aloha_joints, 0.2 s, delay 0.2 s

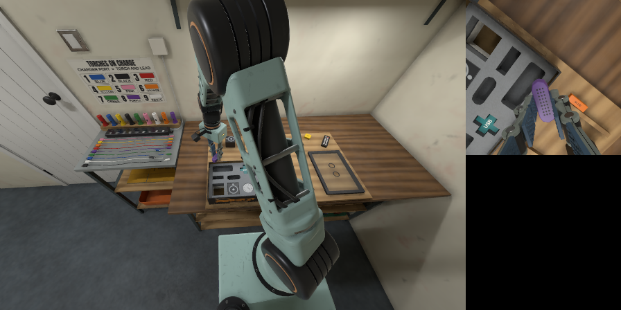R joints -34 30 -15 108 11 43 50, 466 174 151, 0 0 -100, 60 80 0, 22. Torso joints 394. Base. Camera -5 130 724, 62 -4 -78, -7 -100 0
[-0.595, 0.528, -0.265, 1.884, 0.188, 0.752, 0.867, 0.16, 0.394, 0.000, 0.000, 0.000]

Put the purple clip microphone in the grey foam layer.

[-0.635, 0.470, -0.339, 2.000, 0.233, 0.710, 1.081, 0.10, 0.394, 0.000, 0.000, 0.000]
